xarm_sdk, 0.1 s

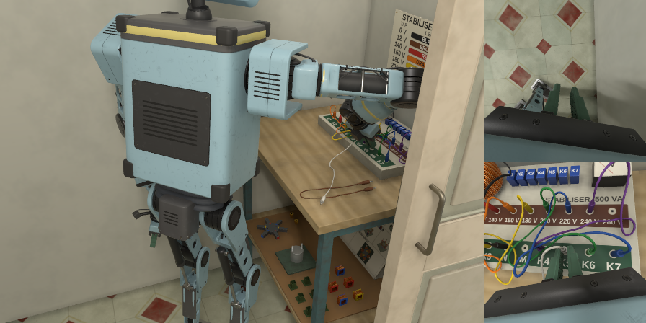R 435 -432 886, 48 -28 -83, -49 -87 1, 10. L 33 289 473, -15 21 -97, 88 47 -4, 20. Base. Camera -1049 -660 1682, 76 38 -52, 44 -90 -2
right.set_servo_cartesian([435.3, -431.5, 885.5, 179.4, -34.0, -29.1])
right.set_gripper_position(78)
left.set_servo_cartesian([33.5, 288.6, 473.4, -177.8, -14.8, 117.3])
left.set_gripper_position(157)
base.move(0.0, 0.0, 0.0)

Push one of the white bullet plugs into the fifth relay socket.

right.set_servo_cartesian([435.2, -433.0, 872.7, 179.3, -33.4, -29.1])
right.set_gripper_position(0)
left.set_servo_cartesian([33.8, 288.3, 473.5, -177.7, -14.9, 117.3])
base.move(-0.1, -0.1, 0.0)
